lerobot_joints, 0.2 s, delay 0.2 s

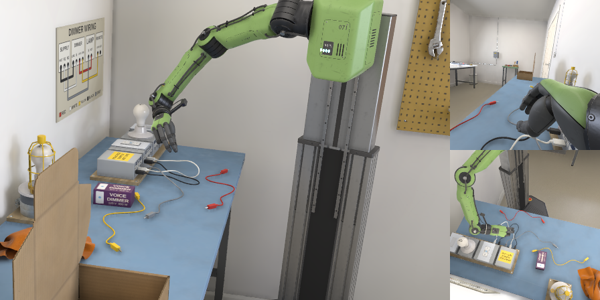R joints -49 63 62 66 72, 202 -476 116, 21 57 -79, 92 15 36, 22, tips 15 28 124, 23 65 126, 7 65 126, -10 40 66. Torso joints 833. Base. Camera 1815 455 701, -87 -40 -30, -44 89 9
{"j1.pos": -49.4, "j2.pos": 62.9, "j3.pos": 61.6, "j4.pos": 66.3, "j5.pos": 72.4, "grip.pos": 23, "thumb_x.pos": 15.2, "thumb_y.pos": 28.4, "thumb_z.pos": 124.1, "index_x.pos": 23.4, "index_y.pos": 65.4, "index_z.pos": 125.6, "middle_x.pos": 6.9, "middle_y.pos": 65.2, "middle_z.pos": 125.7, "ring_x.pos": -10.1, "ring_y.pos": 40.4, "ring_z.pos": 65.9, "t1.pos": 832.8, "forward.pos": 0.0, "left.pos": 0.0, "turn_left.pos": 0.0}

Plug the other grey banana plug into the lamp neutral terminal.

{"j1.pos": -49.9, "j2.pos": 66.1, "j3.pos": 63.6, "j4.pos": 52.1, "j5.pos": 89.2, "grip.pos": 23, "thumb_x.pos": 15.5, "thumb_y.pos": 28.4, "thumb_z.pos": 124.1, "index_x.pos": 23.3, "index_y.pos": 64.7, "index_z.pos": 125.6, "middle_x.pos": 6.8, "middle_y.pos": 65.2, "middle_z.pos": 125.7, "ring_x.pos": -10.1, "ring_y.pos": 40.5, "ring_z.pos": 65.6, "t1.pos": 832.8, "forward.pos": -0.1, "left.pos": 0.0, "turn_left.pos": 0.0}
